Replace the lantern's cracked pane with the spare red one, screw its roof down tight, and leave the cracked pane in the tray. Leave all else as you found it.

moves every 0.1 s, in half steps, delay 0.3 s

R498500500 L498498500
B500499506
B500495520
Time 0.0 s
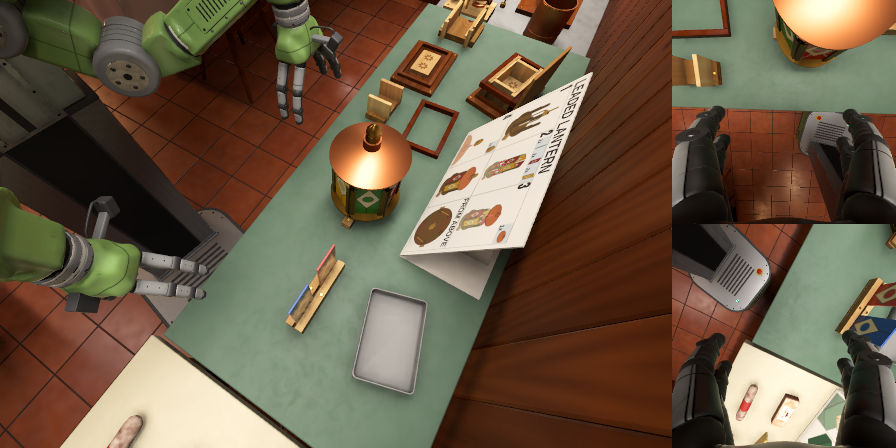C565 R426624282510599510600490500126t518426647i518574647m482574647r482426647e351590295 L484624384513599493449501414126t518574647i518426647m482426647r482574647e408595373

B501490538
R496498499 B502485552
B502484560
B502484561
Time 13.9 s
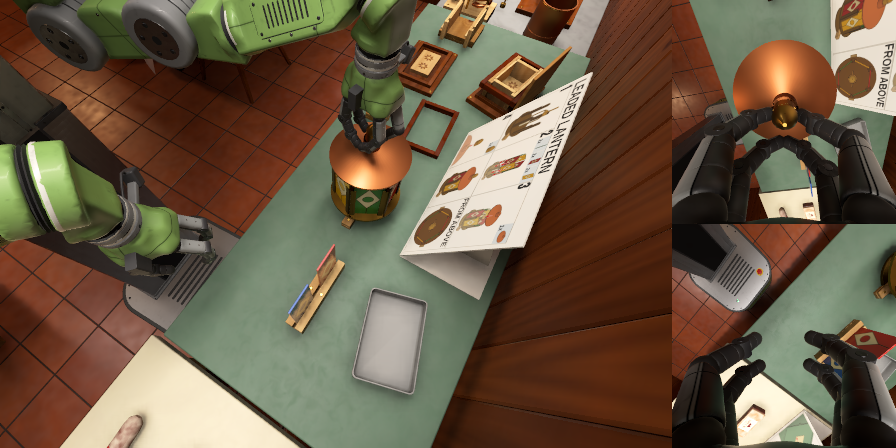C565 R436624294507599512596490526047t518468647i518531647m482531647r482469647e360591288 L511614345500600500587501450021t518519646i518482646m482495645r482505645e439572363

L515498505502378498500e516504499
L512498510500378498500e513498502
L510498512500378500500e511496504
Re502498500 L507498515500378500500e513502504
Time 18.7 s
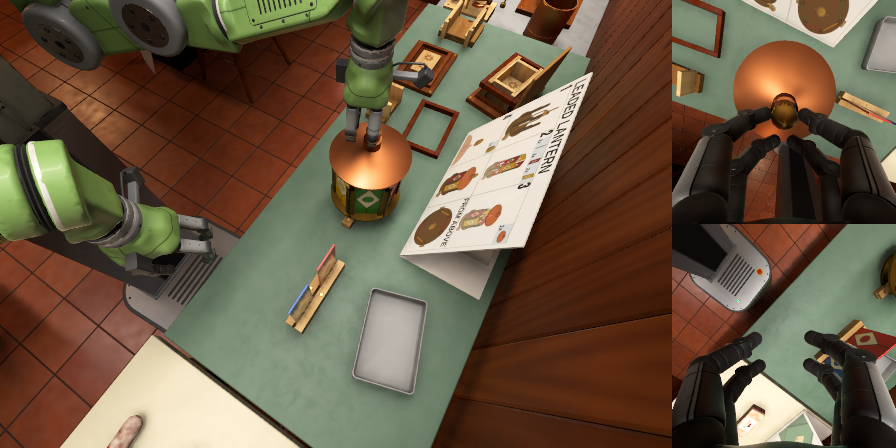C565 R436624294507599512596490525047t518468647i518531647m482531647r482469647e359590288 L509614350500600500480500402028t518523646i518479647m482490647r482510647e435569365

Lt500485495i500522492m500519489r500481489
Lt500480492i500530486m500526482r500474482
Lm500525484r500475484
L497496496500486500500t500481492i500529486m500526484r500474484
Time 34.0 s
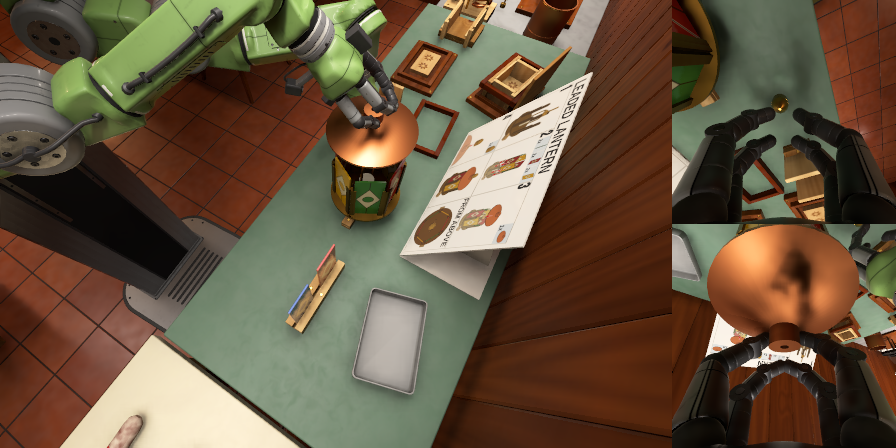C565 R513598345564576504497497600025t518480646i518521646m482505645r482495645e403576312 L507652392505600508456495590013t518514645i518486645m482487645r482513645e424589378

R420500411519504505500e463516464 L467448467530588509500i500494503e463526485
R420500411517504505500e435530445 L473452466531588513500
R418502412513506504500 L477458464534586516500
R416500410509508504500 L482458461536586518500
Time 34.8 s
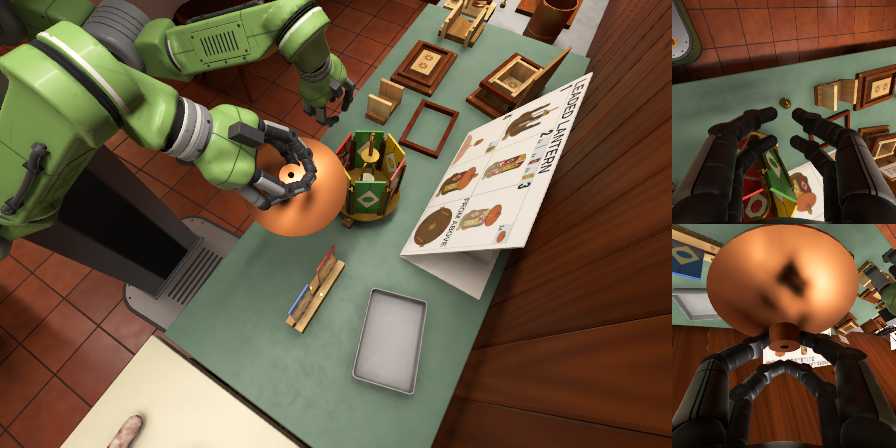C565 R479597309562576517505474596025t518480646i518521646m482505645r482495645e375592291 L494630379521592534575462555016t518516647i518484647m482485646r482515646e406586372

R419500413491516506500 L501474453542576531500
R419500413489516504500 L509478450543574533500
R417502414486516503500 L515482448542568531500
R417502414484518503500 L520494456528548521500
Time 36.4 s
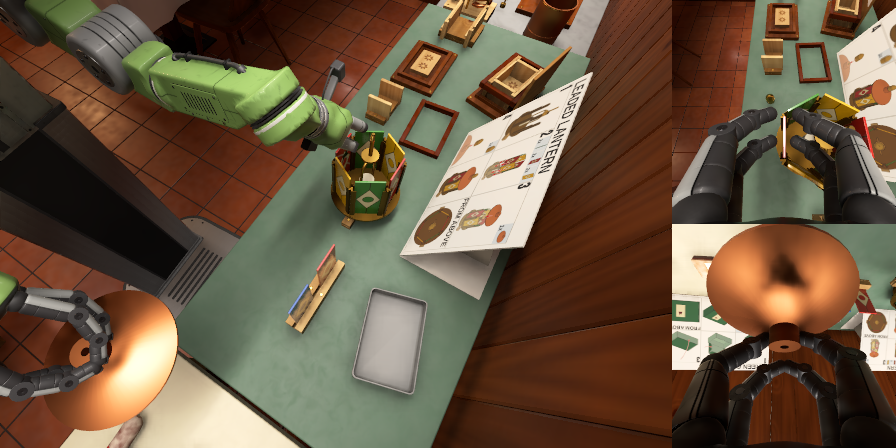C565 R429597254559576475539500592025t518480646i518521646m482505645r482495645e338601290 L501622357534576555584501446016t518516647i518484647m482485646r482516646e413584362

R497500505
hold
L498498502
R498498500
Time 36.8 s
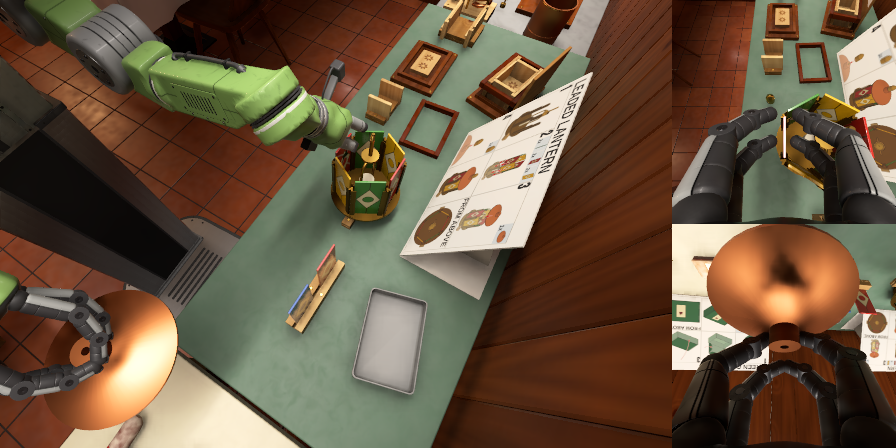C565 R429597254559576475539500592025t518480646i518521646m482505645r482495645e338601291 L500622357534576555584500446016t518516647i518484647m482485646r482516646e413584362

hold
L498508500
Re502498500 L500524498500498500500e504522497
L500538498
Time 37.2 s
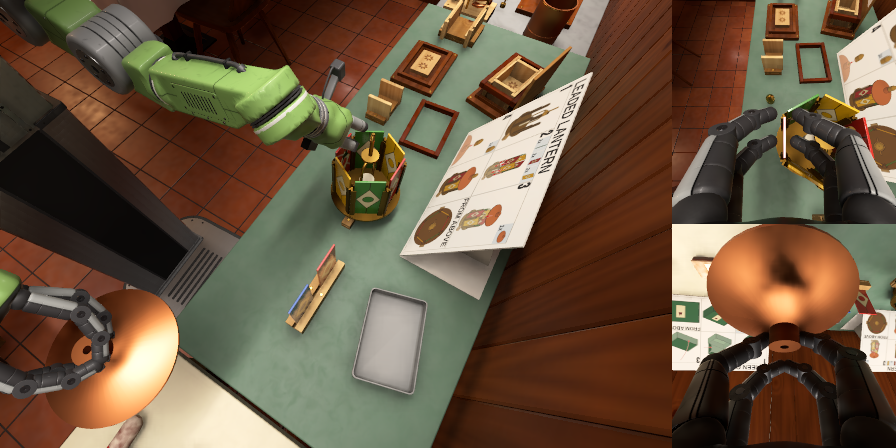C565 R429597255559576475539500592025t518480646i518521646m482505645r482495645e338601291 L500622358534576555584501446016t518516647i518484647m482485646r482516646e413584362

L500544500498498498500
L500542500
L498542502500500500500
L496530501500500500500t500495500i500505500m500504500r500496500
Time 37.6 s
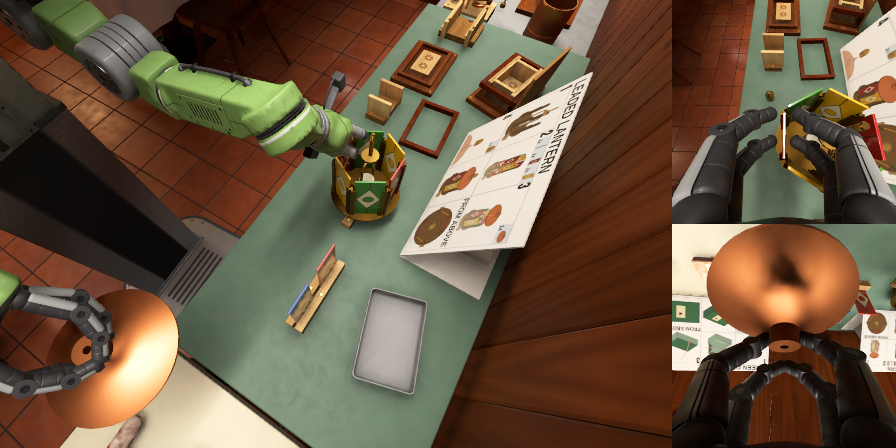C565 R429597254559576475539500592025t518480646i518521646m482505645r482495645e338601291 L501629357534577555585500448016t518516647i518484647m482485646r482516646e414588362

L496514501
Lt500495500i500505500m500505500r500495500
Lt500495500i500506500m500505500r500495500
Lt500495500i500505500m500505500r500495500
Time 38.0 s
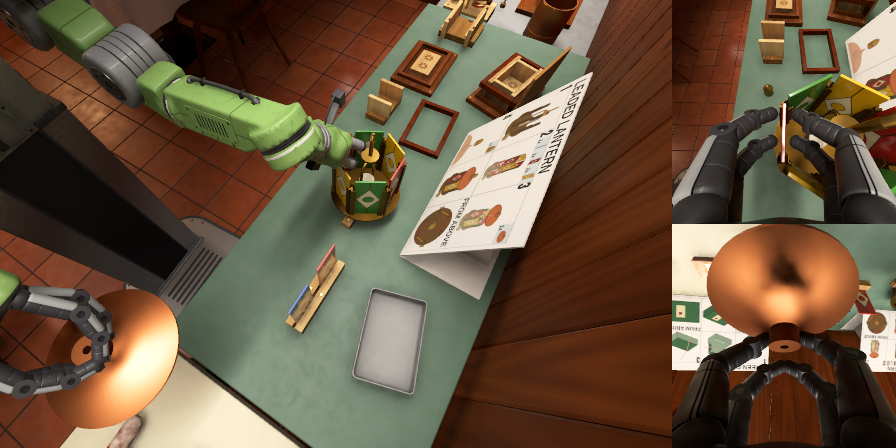C565 R429597255559576475539500592025t518480646i518521646m482505645r482495645e338601291 L501635357533577555585500448009t518512647i518487647m482487646r482513646e413591362

Lt500495500i500506500m500505500r500495500
Lt500500499i500501499m500501500r500495500
Lt500492496i500513494m500511495r500489495
Lt500483491i500525486m500523487r500478487
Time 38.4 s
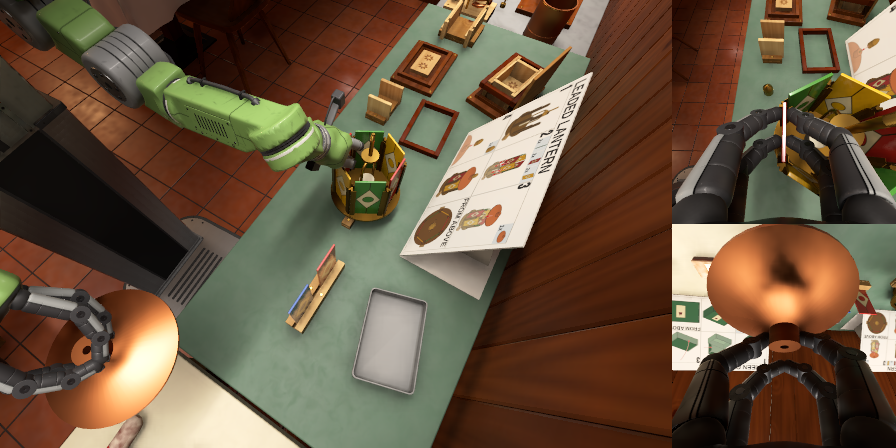C565 R429597255559576475539500592025t518480646i518521646m482505645r482495645e338601291 L501635357534577555585500448001t518508647i518491648m482491647r482509647e413591362

Lt500477487i500532479m500532480r500470480
hold
L500498500i500531480r500472482
Lm500530481
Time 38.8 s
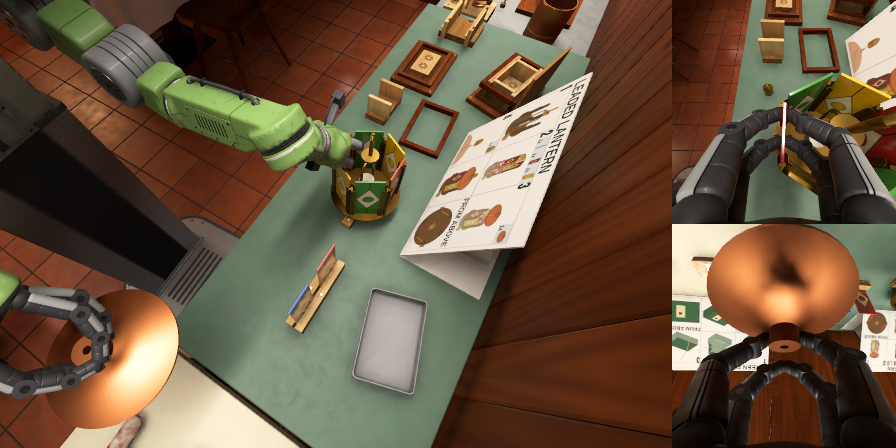C565 R429597255559576475539500592025t518480646i518521646m482505645r482495645e338601291 L501636357533577555585500448000t518507646i518493646m482492646r482506646e413591362

hold
hold
L498488500
L498474500
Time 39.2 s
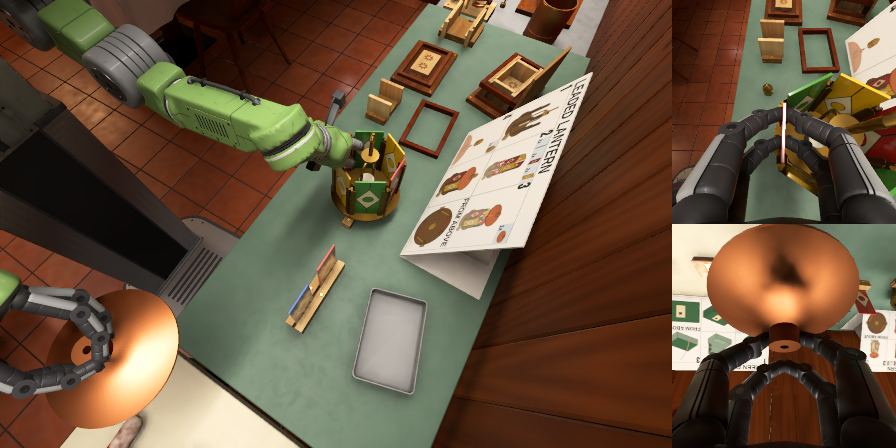C565 R429597255559576475539500592025t518480646i518521646m482505645r482495645e338601291 L501636357533577555585500448000t518507646i518493646m482493646r482506646e414591362

L498458500
L498446502
L498438502
L498434500
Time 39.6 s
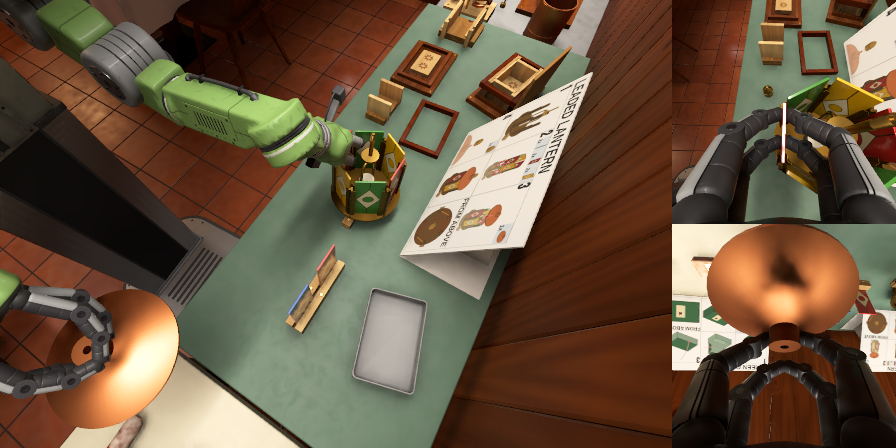C565 R429597255559576475539500592025t518480646i518521646m482505645r482495645e338601291 L501631357534577555585500448000t518507646i518493646m482493646r482506646e414589362

L498434500
L498434500
L498432502
L496434501
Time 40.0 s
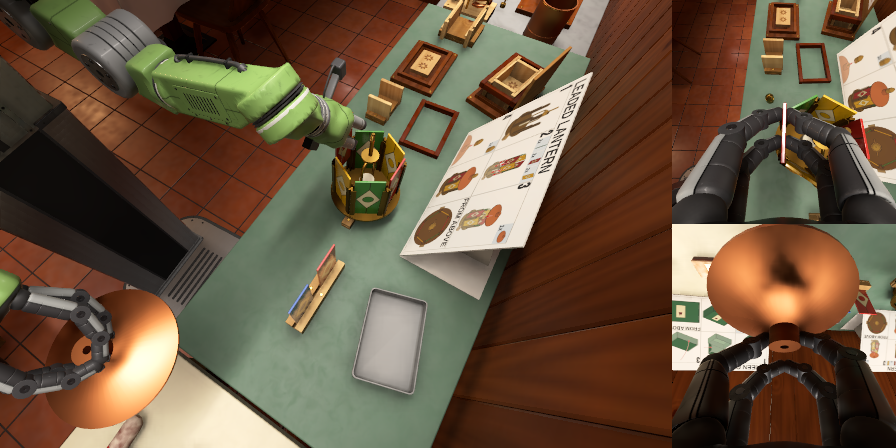C565 R429597255559576475539500592025t518480646i518521646m482505645r482495645e338601291 L501618357534577554585500448000t518507646i518493646m482493646r482506646e414584361

L489440498498502498500
L486448490493506495500
L495468462484514489500
L512482433474522480500
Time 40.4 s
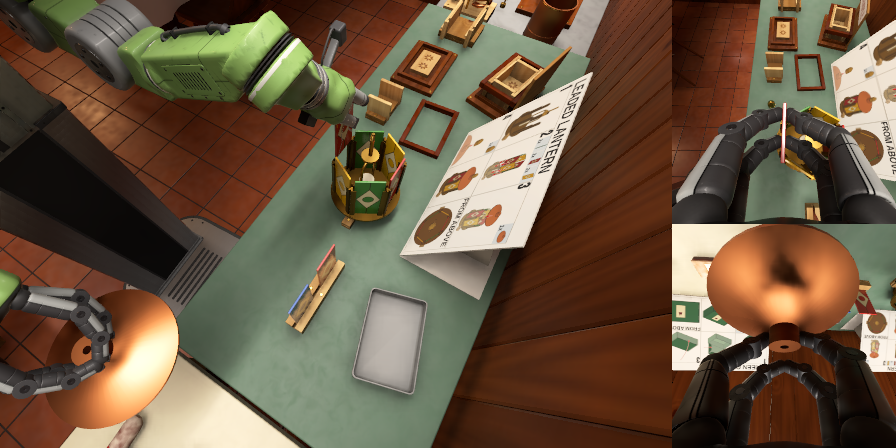C565 R429597255559576475539500592025t518480646i518521646m482505645r482495645e338601291 L500604357535577554585499447000t518507646i518493646m482493646r482506646e416580361

L521492417469524477500
L526496410469526475500
L529506403469528475500
L530514397469528475500
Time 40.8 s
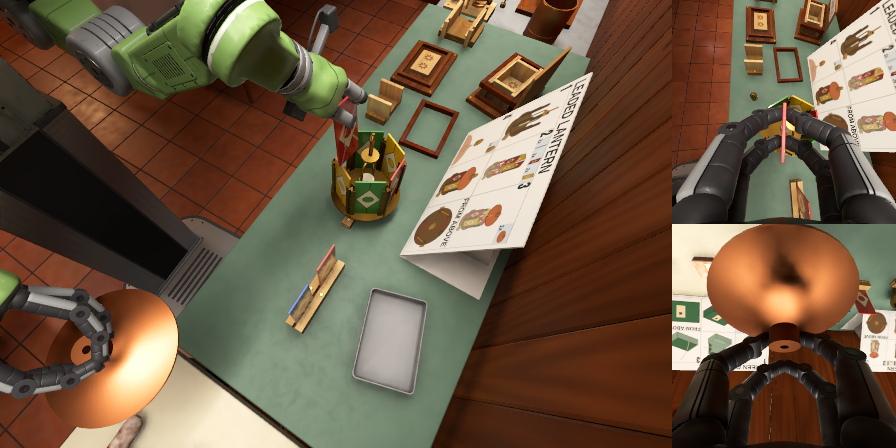C565 R429597255559576475539500592025t518480646i518521646m482505645r482495645e338601291 L502599344550579535576480438000t518507646i518493646m482493646r482506646e414585360

L531524393472528479500
L532534390475526484500
L532546390478524490500
L531552393480524493500
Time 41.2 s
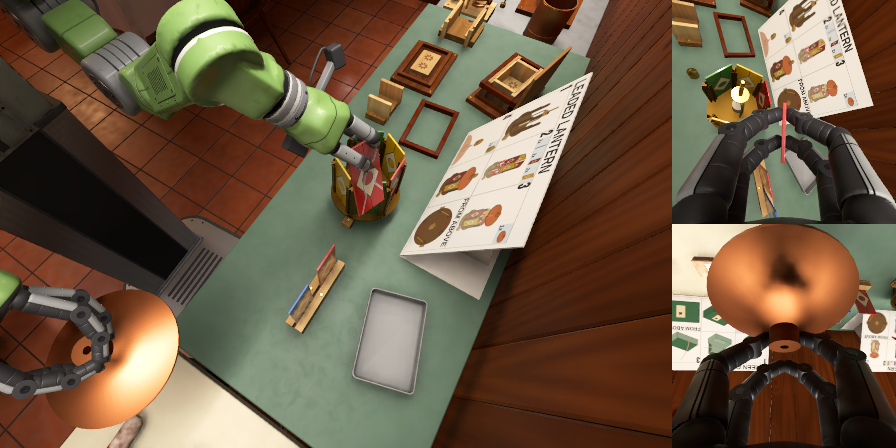C565 R429597255559576475539500592025t518480646i518521646m482505645r482495645e338601291 L509602321566575507558455432000t518507646i518493646m482493646r482506646e414593358

L531558396481522497500
L530564401484522499500
L530568401486520503500
L529572403487520505500
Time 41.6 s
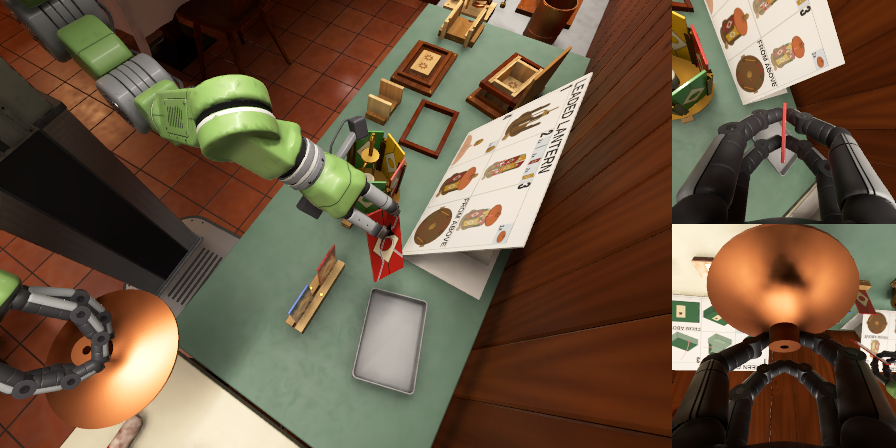C565 R429597254559576475539500592025t518480646i518521646m482505645r482495645e338601291 L517613298569572487545444430000t518507646i518493646m482493646r482506646e419598352

L527574407489518506500
L525576418491516508500
L516562444493512505500
L507548472494508501500
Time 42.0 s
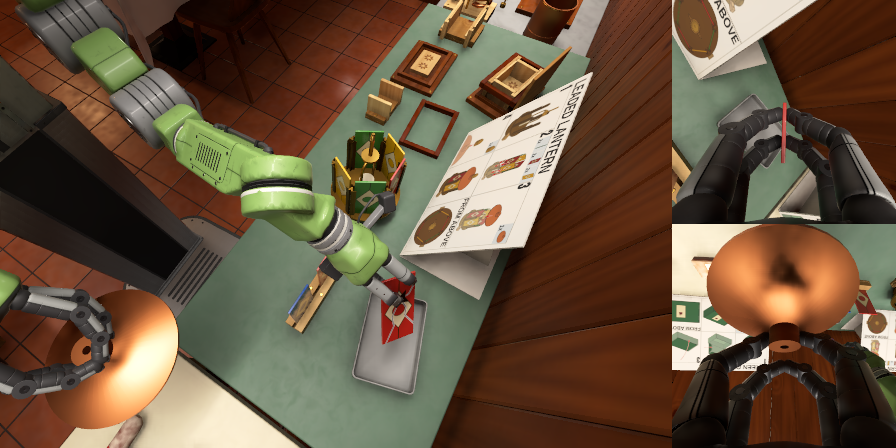C565 R429597254559576475539500592025t518480646i518521646m482505645r482495645e338601291 L523629277563573472537440429000t518507646i518493646m482493646r482506646e426597344

L500530490496504501500
L499516496
hold
L498504500
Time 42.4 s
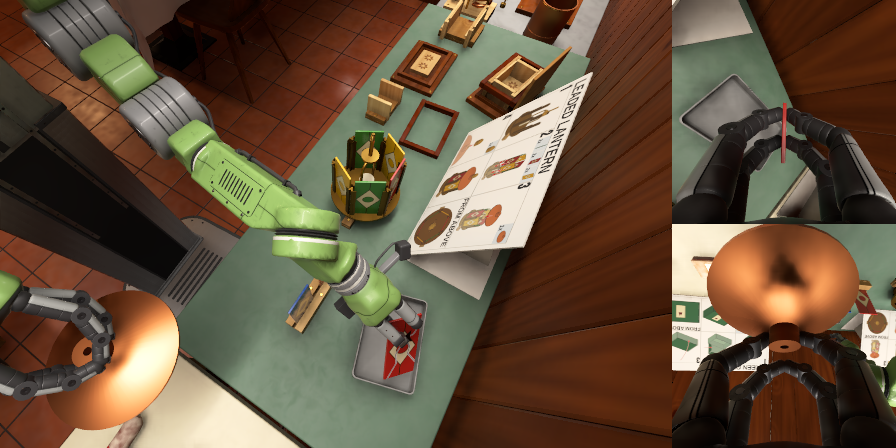C565 R429597254559576475539500592025t518480646i518521646m482505645r482495645e338601291 L525640268559573467535439428000t518507646i518493646m482493646r482506646e430597340

hold
hold
L498498502
hold
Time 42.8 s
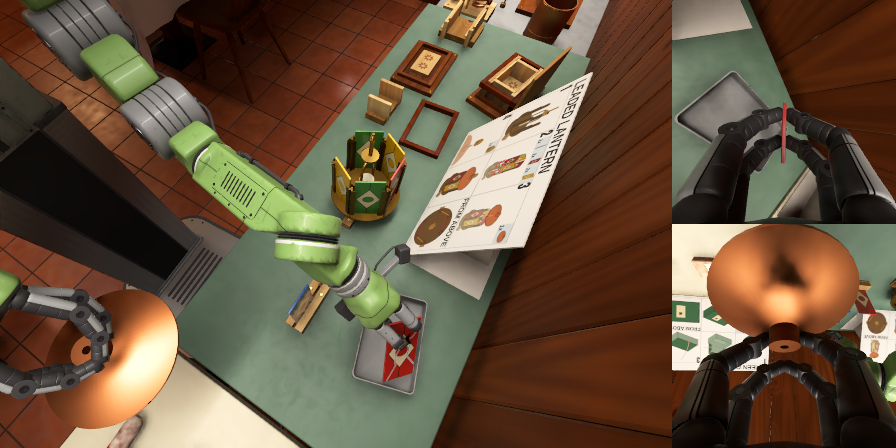C565 R429597254559576475539500592025t518480646i518521646m482505645r482495645e338601291 L525641267559573466535439429000t518507646i518493646m482493646r482506646e431597340

L498500502
L500516500498498500500
L502534500498494500500
L500536500500494498500
L498532500500496498500
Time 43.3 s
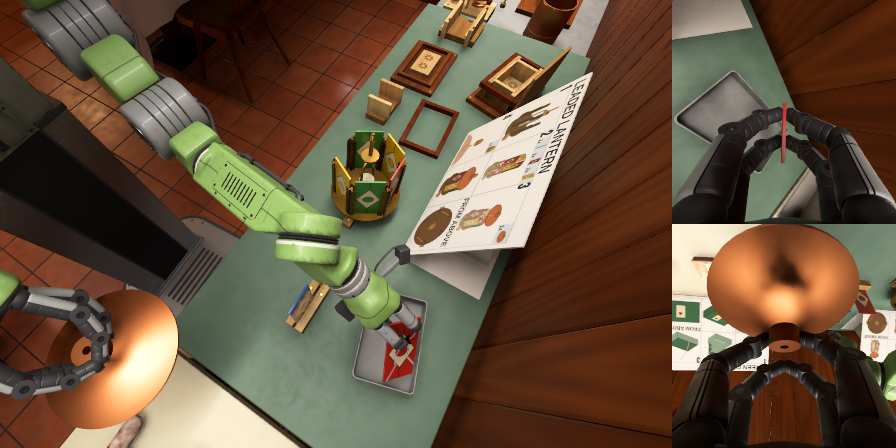C565 R429597254559576475539500592025t518480646i518521646m482505645r482495645e338601291 L526642267559573466535439429000t518507646i518493646m482493646r482506646e431597340

L498526500
L498522500
L496516503
hold
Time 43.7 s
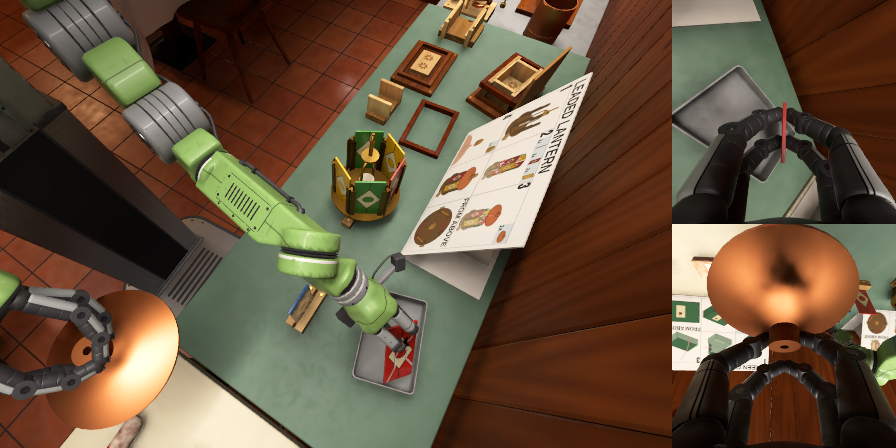C565 R429597254559576475539500592025t518480646i518521646m482505645r482495645e338601291 L526650267561573468537439430000t518507646i518493646m482493646r482506646e431598339

L498498502
hold
L499498504t500482490i500527484m500527484r500475485
L494506511t500486493i500521489m500521488r500481489
L491512516t500489495i500517492m500517491r500485492
L490518520t500492496i500513494m500514493r500488494
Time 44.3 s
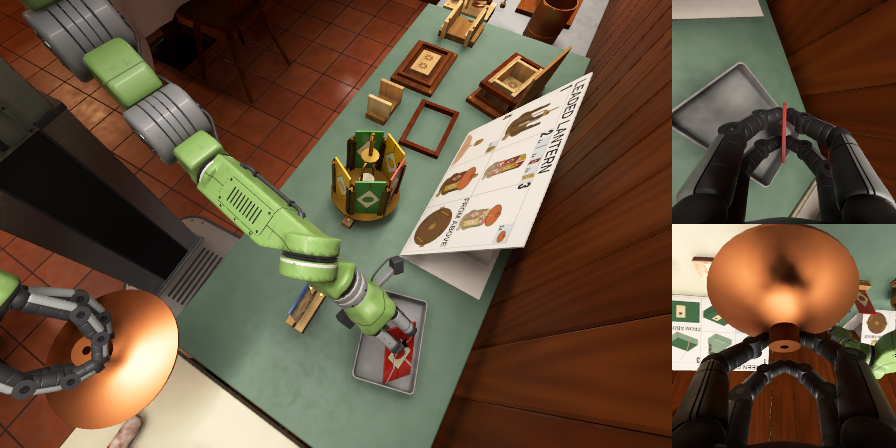C565 R429597254559576475539500592025t518480646i518521646m482505645r482495645e338601291 L526652267561573468537438431000t518507646i518493646m482493646r482506646e431598339

L492520520t500493497i500511495m500511495r500490495
L491522518t500495498i500510496m500509496r500492497
L493522518i500509496m500509496r500493497
L495522517t500496499m500508497r500494498
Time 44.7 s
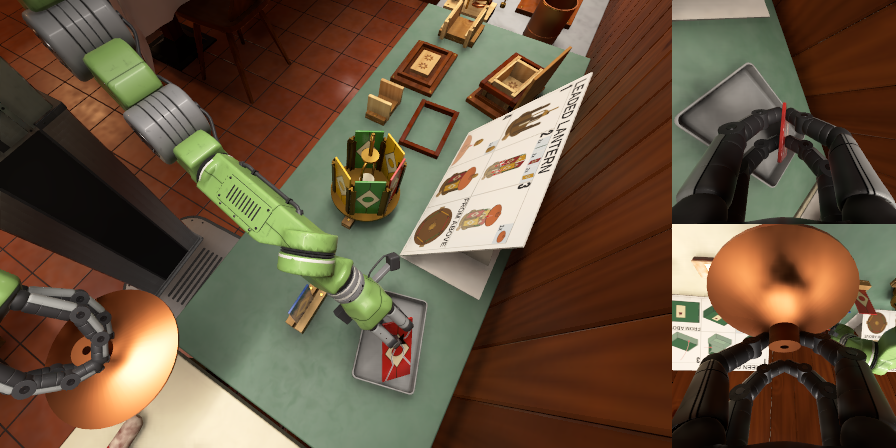C565 R429597254559576475539500592025t518480646i518521646m482505645r482495645e338601291 L525655270561573468537438431000t518507646i518492647m482492646r482507646e429601342

L497520515t500497499i500507497m500506497r500496498
L498512509500498500500t500499500i500503499m500503499r500499500
L497504505t500501500i500501500m500500499r500501500
Lt500502500i500500499m500500499
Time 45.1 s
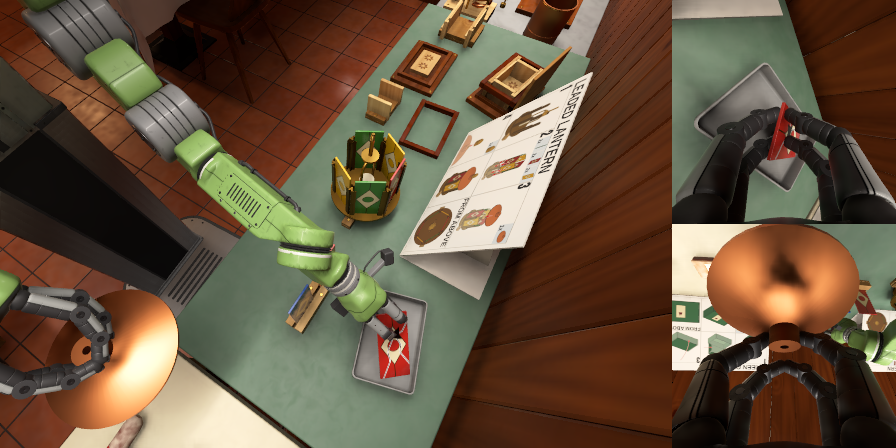C565 R429597254559576475539500592025t518480646i518521646m482505645r482495645e338601291 L524660273561573468537438431000t518507646i518491648m482491647r482507646e428603344

Lt500503500i500499499m500499499r500502500
L498498502500502500500t500503500i500499499m500499499r500503500
Lt500504500i500497500m500497500r500505501
Li500497500m500497500
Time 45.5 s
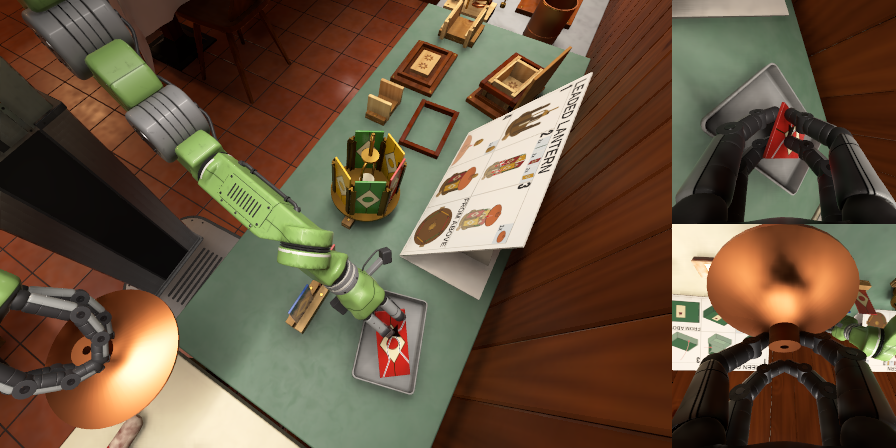C565 R429597254559576475539500592025t518480646i518521646m482505645r482495645e338601291 L523661274561573468538438431004t518508646i518489648m482489647r482508646e427604344

Lm500498500r500502500
hold
L498496502
L498492511
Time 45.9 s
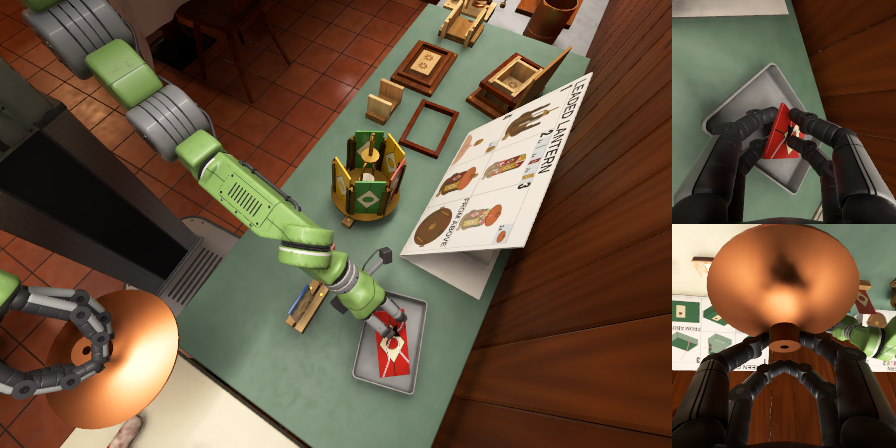C565 R429597254559576475539500592025t518480646i518521646m482505645r482495645e338601291 L523661274561573468537438431011t518512646i518486648m482486647r482513646e427604344

L495488519
L495486525
L497484525
L497486525m500501500
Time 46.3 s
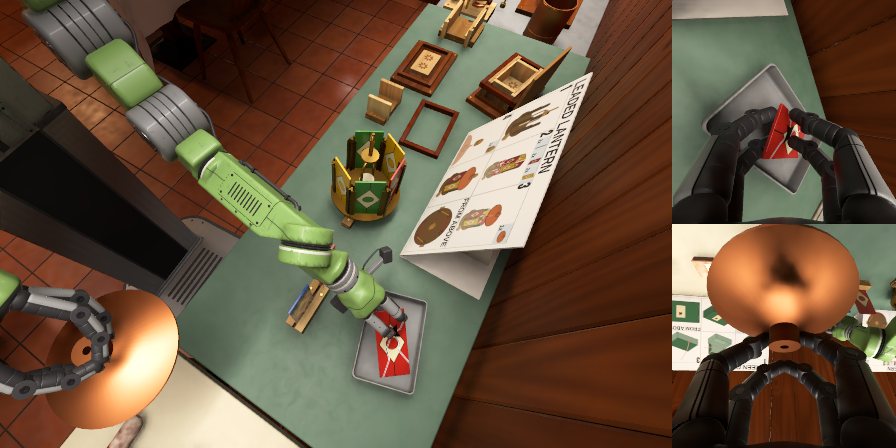C565 R429597254559576475539500592025t518480646i518521646m482505645r482495645e338601291 L523661276561573468537438431012t518513646i518485648m482485647r482512646e426604346

L497484525t500502500i500498499m500499499r500502500
L490478524t500503500r500503500
L485464519i500499499m500499500r500503501
L477446519502498502500
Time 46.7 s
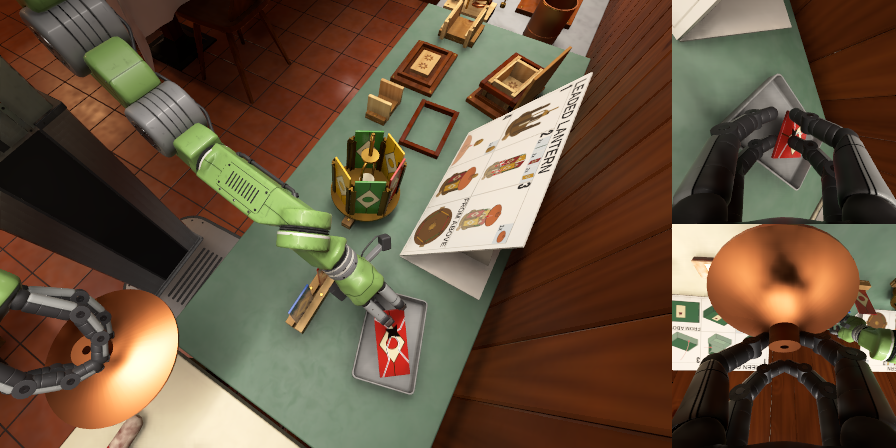C565 R429597255559576475539500592025t518480646i518521646m482505645r482495645e338601291 L523658281561573468537438431012t518513646i518485648m482485647r482513646e424606349

L469428518507496503500
L463418517514488510500
L459422518523480516500
L459440520532474516500
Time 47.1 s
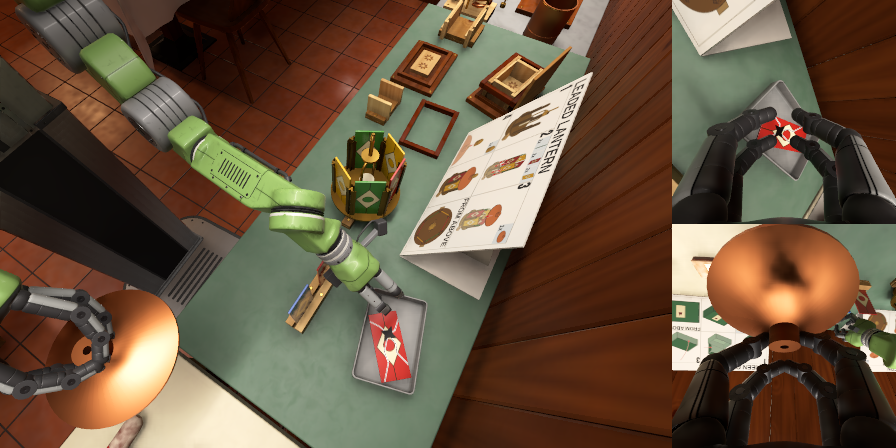C565 R429597254559576475539500592025t518480646i518521646m482505645r482495645e338601291 L519649285560573469538439430016t518516646i518484647m482484647r482516647e420606352

L457462520536472518500
L455472519536470518500
L455476519537470515500
L453480521539470513500
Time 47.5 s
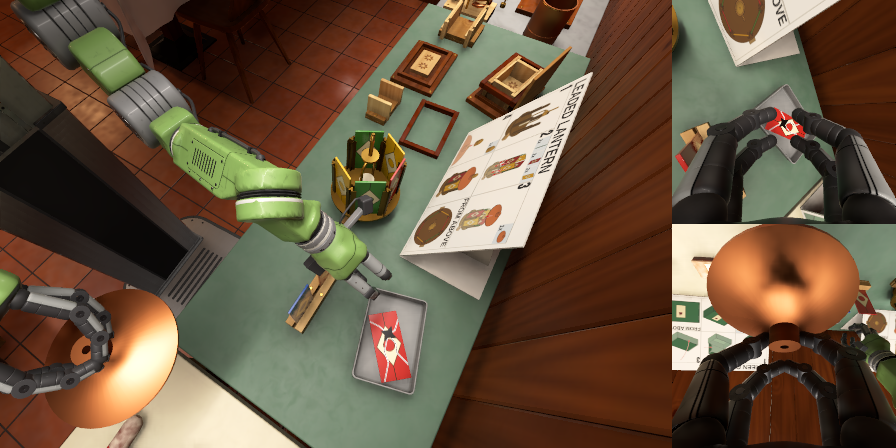C565 R429597255559576475539500592025t518480646i518521646m482505645r482495645e338601291 L511635290556582491553456428016t518516646i518484646m482484647r482516647e421598346

L453482521539470511500
L455488521538470507500
L459492520536472506500
R498498502 L466504516527480505500
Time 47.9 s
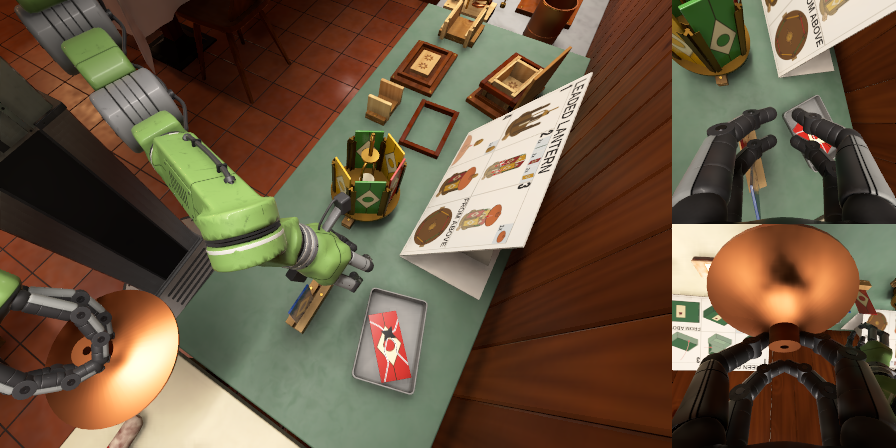C565 R429597254559576475539500592025t518480646i518521646m482505645r482495645e338601291 L501631295546585524572481433016t518516646i518484646m482484647r482516647e423589337

L478512510519488503500
L487514508511492502500
L493508505506494501500
hold
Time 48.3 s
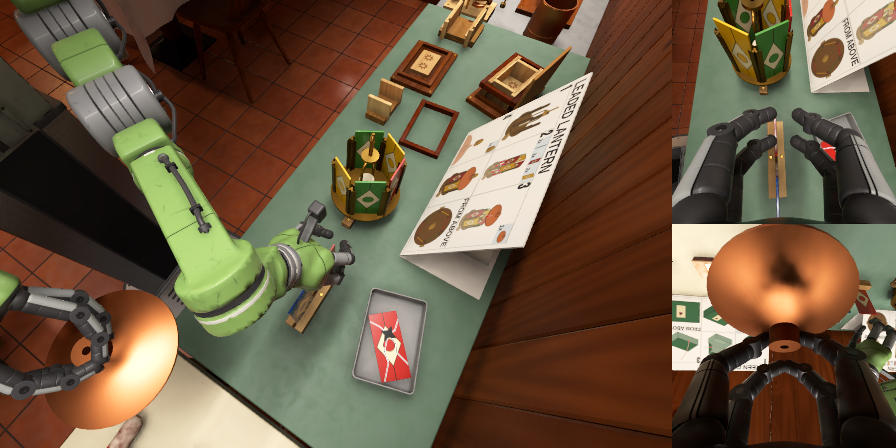C565 R429597254559576475539500592025t518480646i518521646m482505645r482495645e338601291 L493631299537579549582497443016t518516646i518484646m482484647r482516647e424583330

hold
L498498502
hold
hold
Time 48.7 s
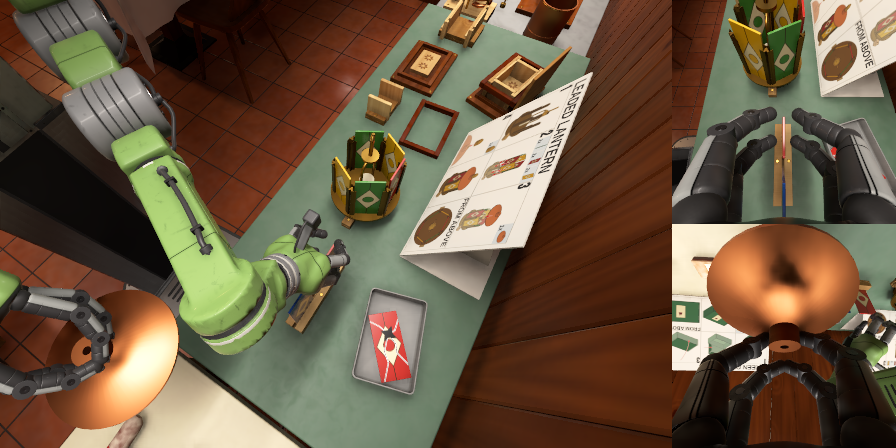C565 R429597254559576475539500592025t518480646i518521646m482505645r482495645e338601291 L492632300535577554584500446016t518516646i518484646m482484647r482516647e425582329

L498516502500498500500
L500534500
L500544500500498500500
L498546500500498500500
L498544502
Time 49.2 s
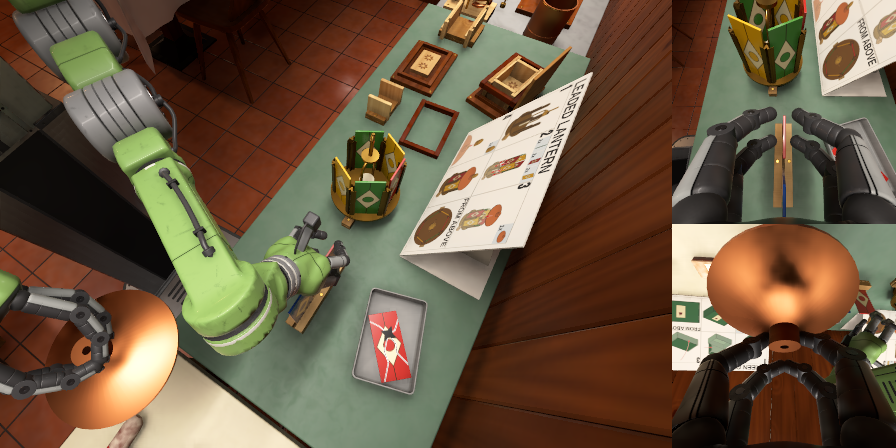C565 R429597254559576475539500592025t518480646i518521646m482505645r482495645e338601291 L492636300534577554585500447016t518516646i518484646m482484647r482516647e425584328

L498538502t500498500i500502500m500503500r500497500
L498522502498500498500t500496500i500505500m500505500r500495500
Lt500496500m500505500r500495500
L498500502t500496500i500505500m500505500r500495500
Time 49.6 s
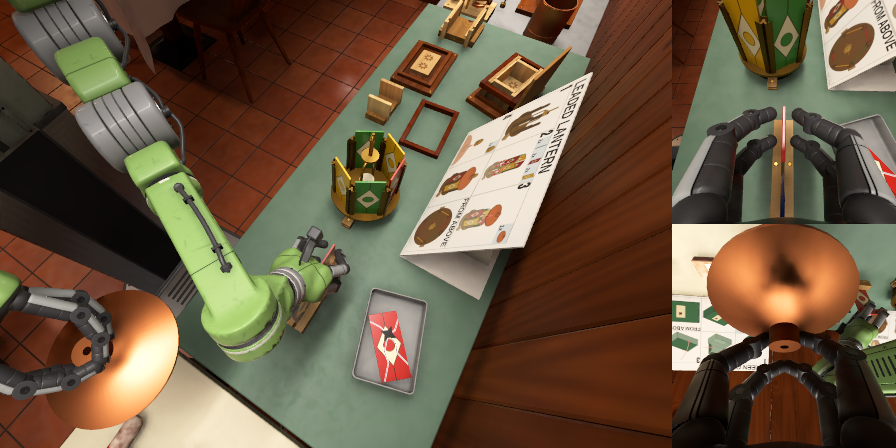C565 R429597254559576475539500592025t518480646i518521646m482505645r482495645e338601291 L492646299533576555585500448015t518515646i518484646m482484647r482515647e426587327

Lt500496500i500505500m500505500r500495500
Lt500496500i500505500m500505500r500495500
Lt500496500i500505500m500506500r500494500
Lt500499500i500502499m500503499r500497499
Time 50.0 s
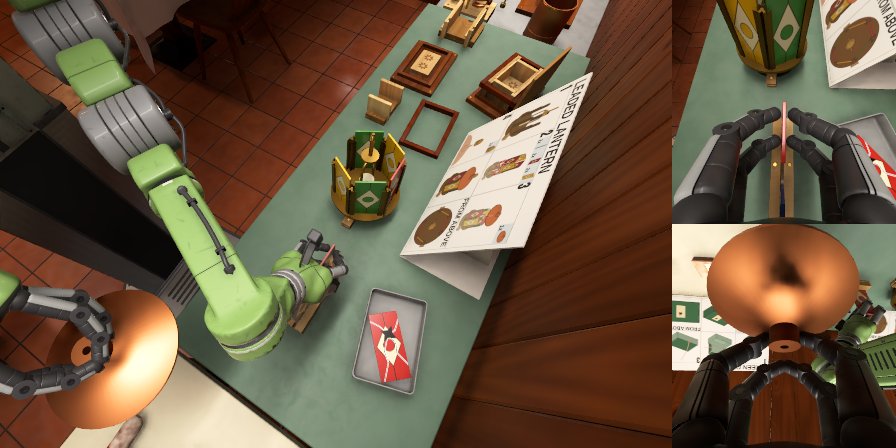C565 R429597254559576475539500592025t518480646i518521646m482505645r482495645e338601291 L492647299534577555585500448004t518510646i518490647m482490647r482510647e426588327

Lt500492496i500513494m500514493r500486493
Lt500484491i500524486m500525485r500475485
Lt500479487i500531480m500532479r500468479
L498492502t500480488i500530481m500531480
L498484502
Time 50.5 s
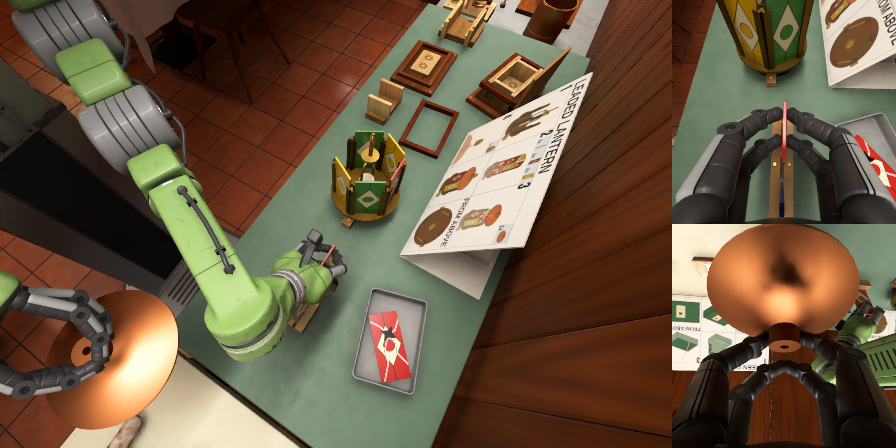C565 R429597254559576475539500592025t518480646i518521646m482505645r482495645e338601291 L492647299534577555585500448000t518508646i518492646m482492647r482507647e426588327

L498472502i500529482
L498458502
L497444507
L498428513500502498500
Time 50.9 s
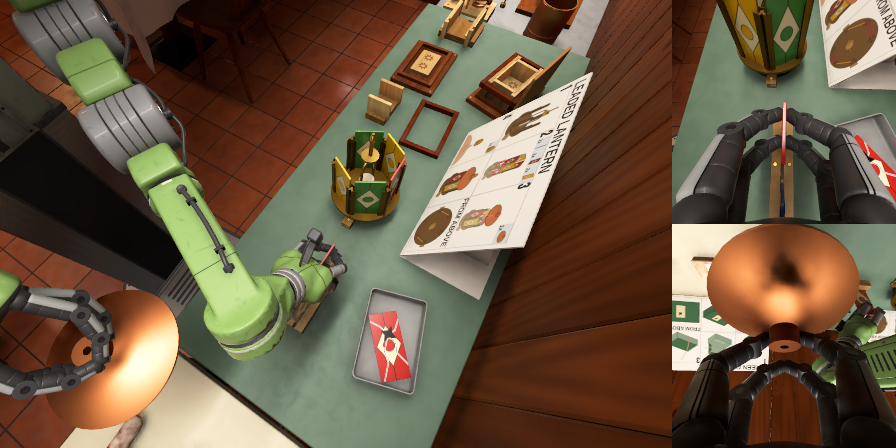C565 R429597254559576475539500592025t518480646i518521646m482505645r482495645e338601291 L492645299534577555585500448000t518507645i518493646m482493646r482507646e426587328

L501414526497504493500
L502402544495506485500
L502398557494506481500
Re502502500 L504396564492506479500e466488557
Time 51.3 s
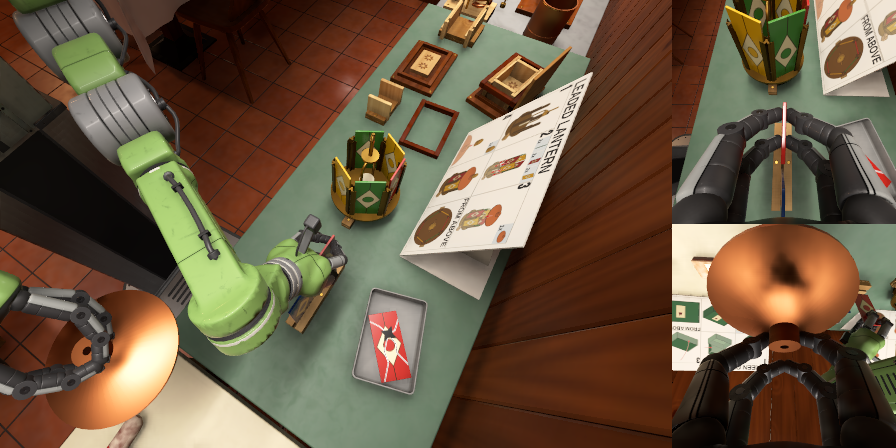C565 R429597254559576475539500592025t518480646i518521646m482505645r482495645e338601291 L492632301536577553584498446000t518507645i518493646m482493646r482507646e423583331

L505400570492506479500
L506406574494506481500e473502552
Re504500499 L507416582497502486500e485518541
L511428592
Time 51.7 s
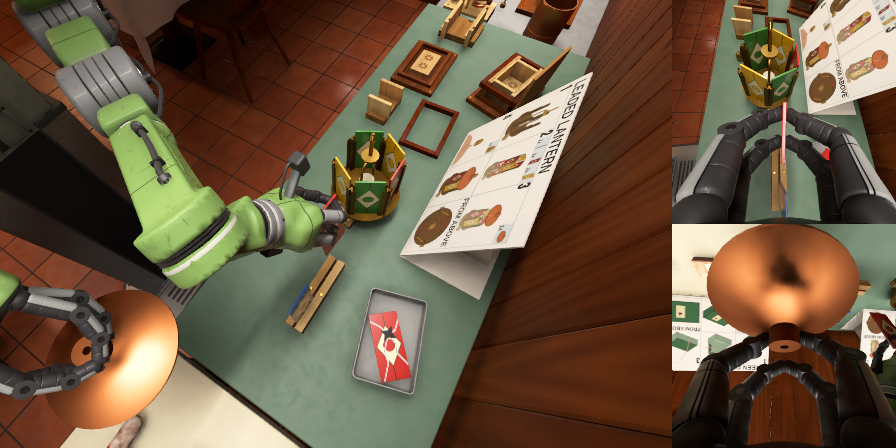C565 R429597255559576475539500592025t518480646i518521646m482505645r482495645e338601291 L494610312549574546580482443000t518507645i518493646m482493646r482507646e416582344

L513448603503498504500
L513474612506494511500
L513502614510490521500
L514528605513488528500
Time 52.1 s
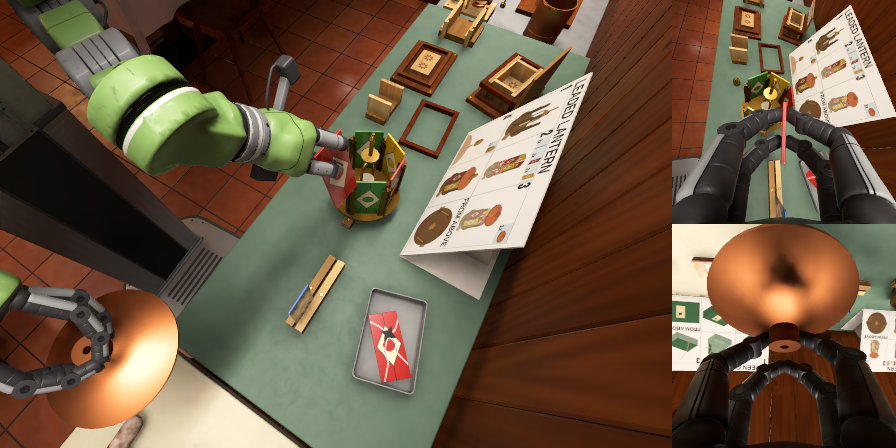C565 R429597254559577475539500592025t518480646i518521646m482505645r482495645e338601290 L496594330556572542577475441000t518507645i518493646m482493646r482507646e413583354

L513540581513488526500
Rt500531484i500454471 L511536549509492517500
L508526523506496509500
L504516509503498506500
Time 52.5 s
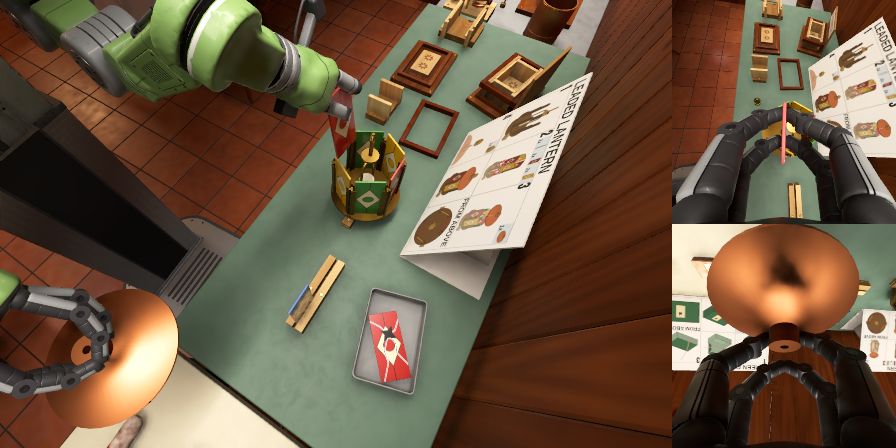C565 R429597255559576475539500592025t518480646i518521646m482505645r482495645e338601290 L499596353541576551583492445000t518507645i518493646m482493646r482507646e416581359

L499506504
L497502505
hold
hold
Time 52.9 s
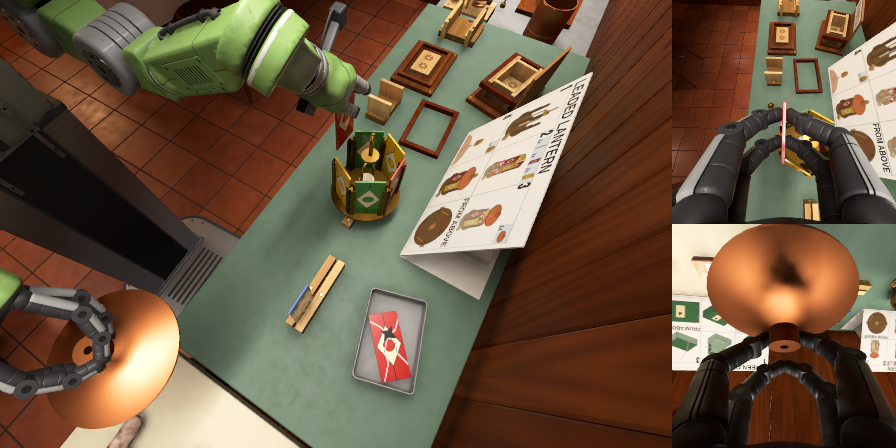C565 R429597255559576475539500592025t518480646i518521646m482505645r482495645e338601290 L501602357534577555585500448000t518507645i518493646m482493646r482507646e418582359

L500498500
hold
hold
L496500501
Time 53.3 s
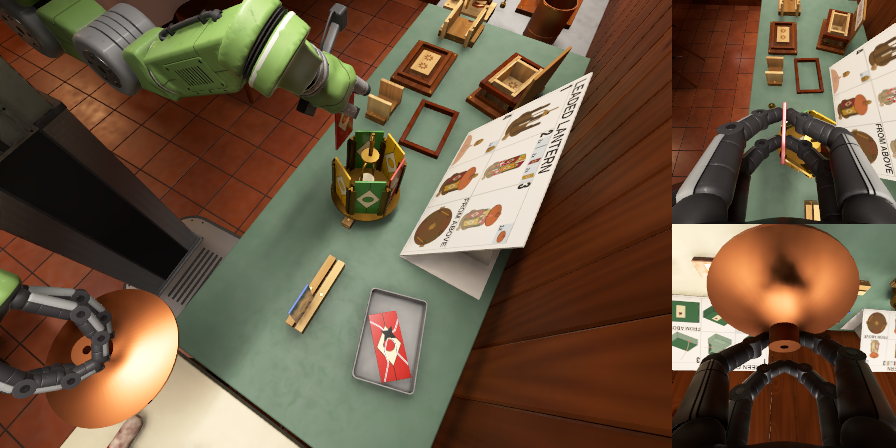C565 R429597255559576475539500592025t518480646i518521646m482505645r482495645e338601290 L501602358534577555585500448000t518507645i518493646m482493646r482507646e418582360

L496504501500498500500
L496508501e504508497
Re504500499 L498508500500498500500e506514497
L498508500
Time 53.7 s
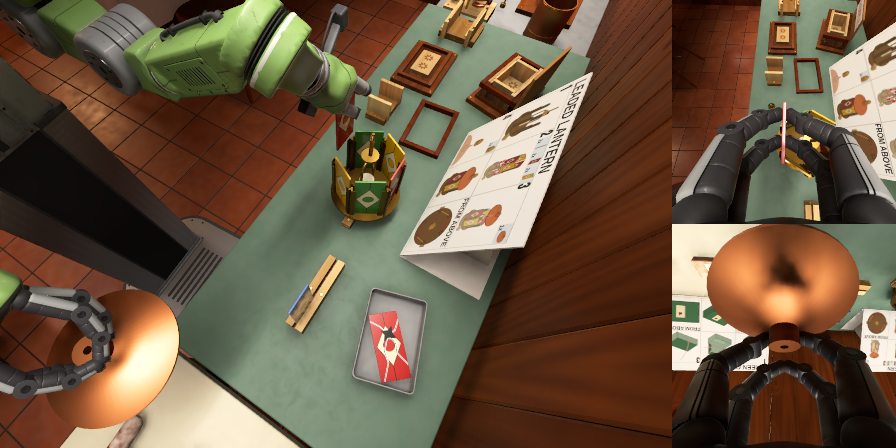C565 R429597255559576475539500592025t518480646i518521646m482505645r482495645e338601290 L501602357534577555585500448000t518507645i518493646m482493646r482507646e418582360

L498510500
L498510502
L496510503
L496508501
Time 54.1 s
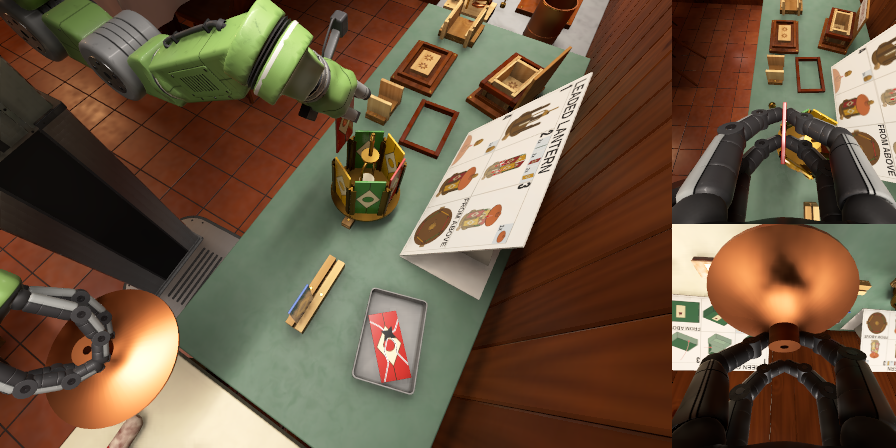C565 R429597255559576475539500592025t518480646i518521646m482505645r482495645e338601290 L501605357533577555586500449000t518507645i518493646m482493646r482507646e418585359

L498508500
L498508500t501481490
L498510502
L498510500
